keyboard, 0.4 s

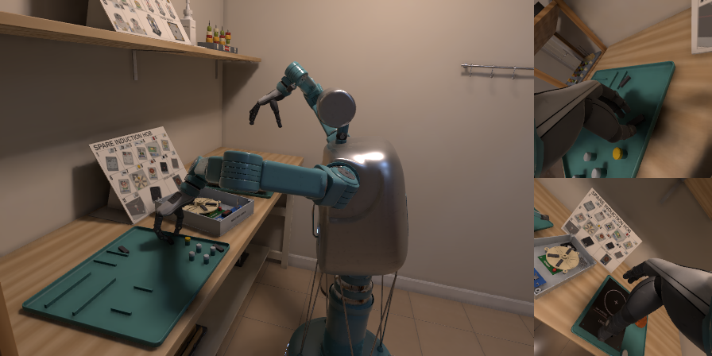R 7 200 1270, 0 100 0, -96 0 27, 96, tips 15 -12 123, 21 106 124, 4 106 125. L -271 494 871, -2 100 -2, 73 2 69, 25, tips 15 -27 124, 24 -66 125, 6 -67 126. Base. Camera 529, 2 32 95, 100 -6 0

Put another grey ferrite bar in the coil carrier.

L> a2 f2 w4 e5
